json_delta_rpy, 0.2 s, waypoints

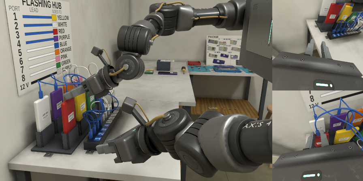R 698 94 178, 90 -4 -43, -4 -100 0, 19. L 548 262 102, 79 -45 -42, -49 -87 1, 25. Base. Camera 416 777 394, 11 -95 -28, -99 -11 0

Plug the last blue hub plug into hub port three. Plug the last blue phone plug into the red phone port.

{"right": {"position": {"x": -7.9, "y": 0.3, "z": 3.8}}, "left": {"position": {"x": -0.1, "y": 0.0, "z": 0.0}}}
